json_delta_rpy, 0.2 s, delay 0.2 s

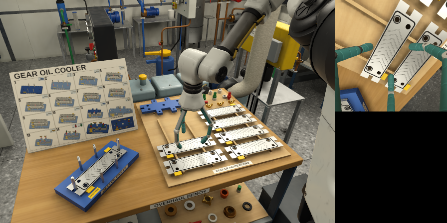R 240 -448 916, 0 1 -100, -42 91 1, 86, tips 0 -50 200, 42 24 199, -43 25 199. Base. Camera 244 213 1483, 9 -82 -56, -99 -12 1

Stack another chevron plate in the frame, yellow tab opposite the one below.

{"arm": {"position": {"x": 1.4, "y": 0.1, "z": -14.1}}}
